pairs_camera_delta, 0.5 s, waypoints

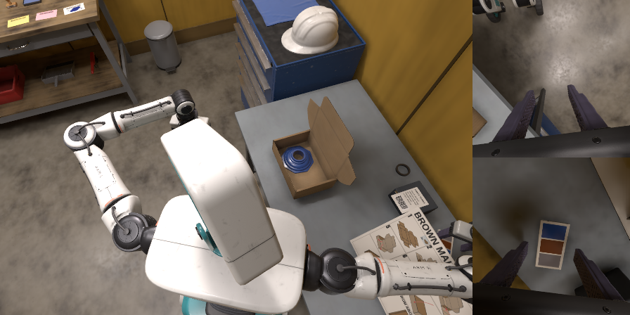R 785 312 1047, 9 42 90, -90 -35 25, 83. L -150 -45 1103, 6 49 87, -98 -15 15, 60. Base. Camera 1928, -6 -49 -87

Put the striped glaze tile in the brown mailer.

R: position x=+1 y=+13 z=+23 rotation rx=+0.0 ry=+0.0 rz=-0.6 | L: position x=+0 y=+0 z=+0 rotation rx=+0.0 ry=+0.0 rz=-0.4 | base forward=+0 left=+0 turn_left=+0.0
